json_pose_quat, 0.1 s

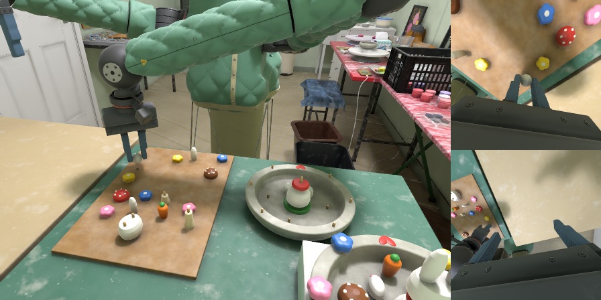R 754 -303 296, 0 0 -100, 0 -100 0, 110. L 686 -73 51, 0 0 -100, 64 -77 1, 23. Camera 1185 274 406, -83 -21 -51, -25 97 1
{"right": {"position": [0.754, -0.303, 0.296], "rotation": [0.000, 1.000, 0.000, -0.001], "gripper": 0.110}, "left": {"position": [0.686, -0.073, 0.051], "rotation": [0.003, 0.940, 0.340, 0.001], "gripper": 0.023}}

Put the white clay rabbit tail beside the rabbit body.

{"right": {"position": [0.755, -0.302, 0.296], "rotation": [0.001, 1.000, 0.000, -0.001]}, "left": {"position": [0.698, -0.024, 0.055], "rotation": [0.002, 0.957, 0.291, 0.000], "gripper": 0.017}}
